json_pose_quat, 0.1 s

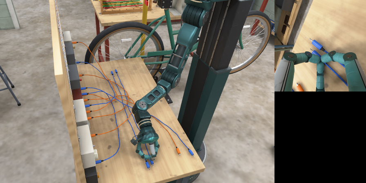R 463 368 7, 6 54 -84, -9 -83 -55, 6, tips 0 -10 135, 10 6 137, -11 6 137. Base. Camera 796 859 938, -33 -67 -66, -91 41 5
{"arm": {"position": [0.463, 0.368, 0.007], "rotation": [0.284, -0.957, 0.053, -0.017], "gripper": 0.006, "thumb": [0.000, -0.010, 0.135], "index": [0.010, 0.006, 0.137], "middle": [-0.011, 0.006, 0.137]}, "base": [0.000, 0.000, 0.000]}

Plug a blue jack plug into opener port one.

{"arm": {"position": [0.461, 0.367, 0.008], "rotation": [0.283, -0.958, 0.053, -0.015], "gripper": 0.000, "thumb": [0.000, -0.007, 0.133], "index": [0.003, 0.002, 0.131], "middle": [-0.004, 0.002, 0.131]}}
